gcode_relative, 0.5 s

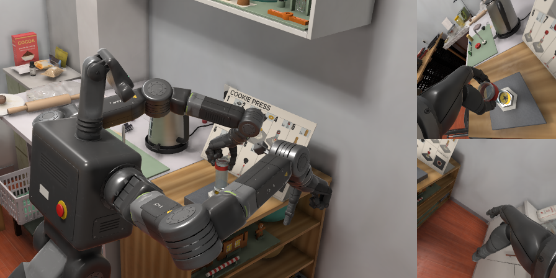R 370 -468 330, 0 0 -100, 100 0 0, 96, tips 15 -12 123, 23 106 124, 6 106 125, -10 40 66, -21 39 60. L 547 15 172, 0 0 -100, 25 -97 0, 43, tips 16 -17 124, 24 -75 125, 6 -75 125, -10 -43 56, -22 -42 50. Base. Camera -555 -1137 1114, 59 66 -47, 76 -65 4

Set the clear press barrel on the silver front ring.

T2 G91 G1 X0.9 Y-1.1 Z-18.0 A0.7 B-0.3 C-0.2 S28.7
